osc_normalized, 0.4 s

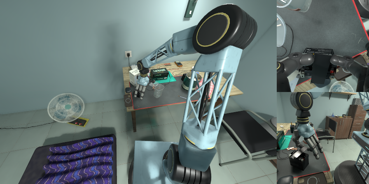R 632 179 847, 0 -1 -100, -91 42 -1, 33, tips 0 -31 158, 30 104 172, 0 26 160, -30 104 171. Base. Head 2 48. Camera 18 205 1498, 67 2 -74, 3 -100 0

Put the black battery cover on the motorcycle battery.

[-0.061, -0.121, 0.257, -0.552, 0.260, 0.002, 0.75, 0.000, 0.000, 0.000, 0.000, 0.000, 0.000, 0.000, 0.000, 0.000, 0.000, 0.000, 0.000, 0.000, 0.000, 0.000, 0.000, 0.000]
